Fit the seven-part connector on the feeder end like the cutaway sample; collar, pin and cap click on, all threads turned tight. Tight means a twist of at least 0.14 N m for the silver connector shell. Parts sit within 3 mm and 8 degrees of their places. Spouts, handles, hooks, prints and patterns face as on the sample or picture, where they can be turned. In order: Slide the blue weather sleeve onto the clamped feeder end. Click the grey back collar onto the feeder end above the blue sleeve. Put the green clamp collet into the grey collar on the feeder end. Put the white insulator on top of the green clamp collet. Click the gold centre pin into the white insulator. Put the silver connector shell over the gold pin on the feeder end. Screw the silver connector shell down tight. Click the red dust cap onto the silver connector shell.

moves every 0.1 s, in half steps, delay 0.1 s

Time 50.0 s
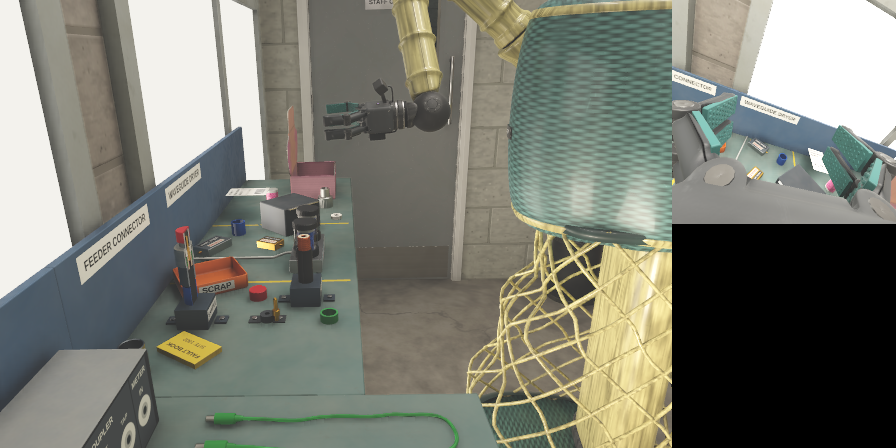C519 R493529530400507504503491600112e545425594

hold
B499500503
B497500510
B494500521
R501500496 B491500532
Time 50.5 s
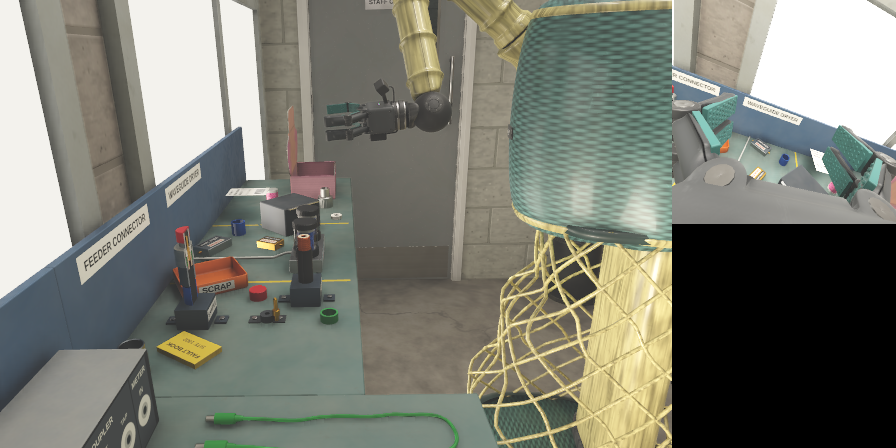C519 R494529525400507501500491600112e544425590

B488500541
B486499550
R501498499 B484499558
B481499564
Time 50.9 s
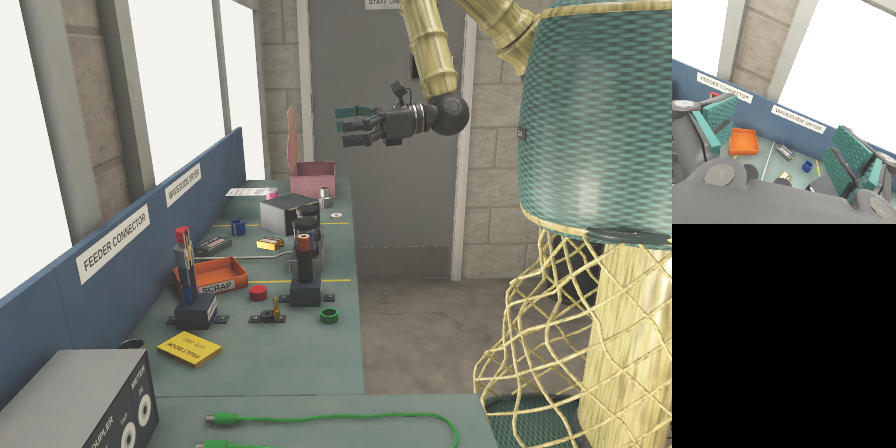C519 R503529501401507486485491598112e543425573

B480499569
B479498575
R501500499 B477498577
B477498577
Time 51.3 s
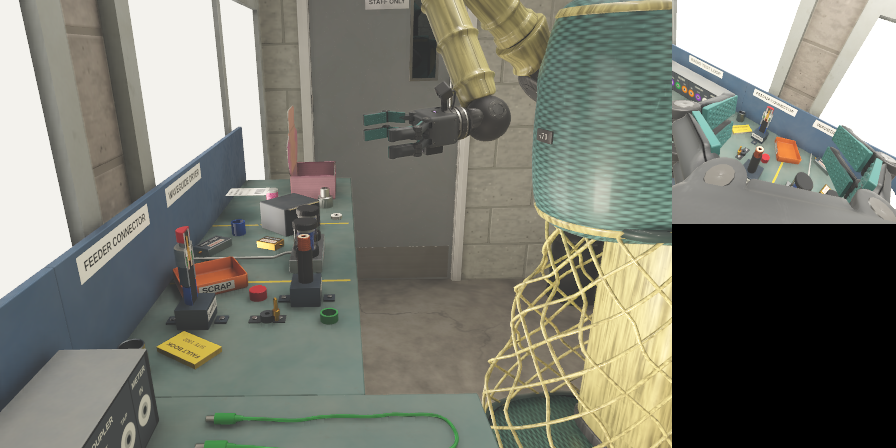C519 R523529468407507464464491593112e546425547

B477498577
B477498577
B478498575
B480498570
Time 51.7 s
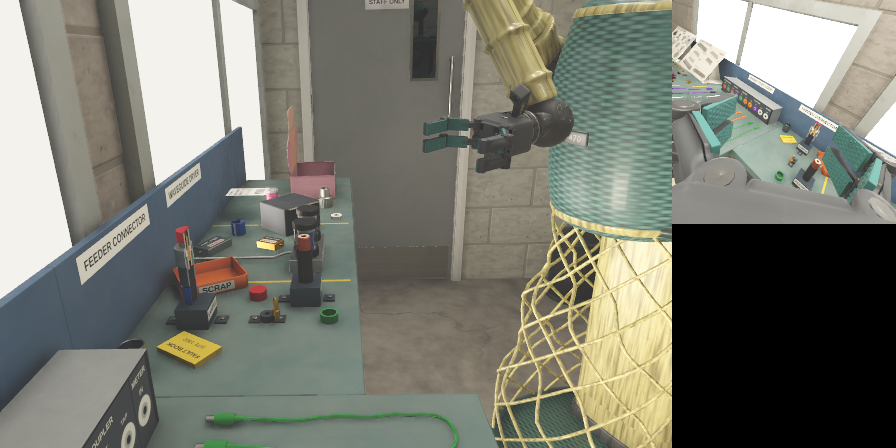C519 R552529440418507443443491582112e555425522

B481499564
B483499558
B485499552
R499500501 B488499543
